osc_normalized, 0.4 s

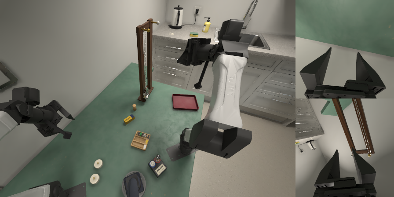R 324 -360 1160, 93 22 -31, -17 97 17, 40. L 331 233 938, 47 -11 -88, -41 85 -33, 75. Camera -86 -29 1445, 63 -24 -73, -36 -93 0

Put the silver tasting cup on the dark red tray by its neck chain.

[0.347, 0.471, 0.232, -0.197, -0.282, 0.452, 0.01, 0.000, 0.000, 0.000, 0.000, 0.000, 0.000, -1.00]
